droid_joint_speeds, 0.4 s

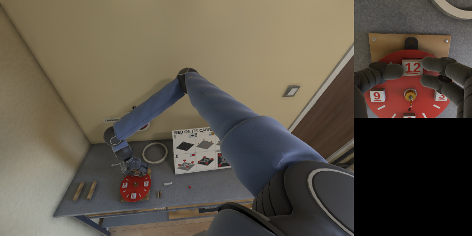R joints 89 19 -116 111 -71 -12 -62, 610 -27 47, 3 -9 -100, -45 -89 7, 26, tips 0 -26 158, 15 22 161, -15 23 161. Torso joints 790. Base. Camera 133 -45 836, 67 -38 -63, -49 -87 0

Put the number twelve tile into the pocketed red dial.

[-0.02, 0.00, 0.00, -0.02, 0.00, 0.00, 0.02, 0.92, 0.000, 0.000, 0.000, 0.000, 0.000, 0.000, 0.000, 0.000, 0.000, 0.001, 0.000, 0.000, 0.000]
